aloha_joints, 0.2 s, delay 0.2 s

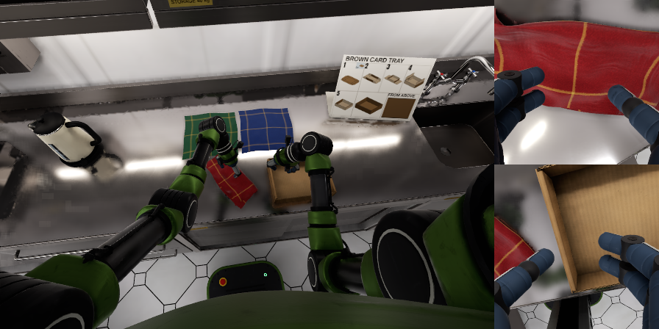R joints 8 -3 109 40 -94 95, 489 -207 147, 17 -3 -98, -17 -99 0, 40, tips 0 -29 145, 12 28 146, -12 28 147. L joints -19 31 51 32 -105 56, 553 -1 70, 0 0 -100, -82 -57 -1, 57, tips 0 38 145, 12 -37 146, -12 -37 146. Torso joints 840. Base. Camera 99 -11 928, 48 -7 -88, -15 -99 0
[-0.332, 0.536, 0.895, 0.564, -1.839, 0.979, 0.46, 0.000, 0.038, 0.145, 0.012, -0.037, 0.146, -0.012, -0.037, 0.146, 0.139, -0.046, 1.907, 0.697, -1.640, 1.666, 0.32, 0.000, -0.029, 0.145, 0.012, 0.028, 0.146, -0.012, 0.028, 0.147, 0.840, 0.000, 0.000, 0.000]

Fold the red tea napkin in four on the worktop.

[-0.342, 0.546, 0.871, 0.542, -1.855, 0.926, 0.46, 0.000, 0.038, 0.145, 0.012, -0.037, 0.146, -0.012, -0.037, 0.147, 0.139, -0.046, 1.907, 0.697, -1.640, 1.667, 0.32, 0.000, -0.030, 0.145, 0.012, 0.029, 0.146, -0.012, 0.028, 0.147, 0.840, 0.000, 0.000, 0.000]
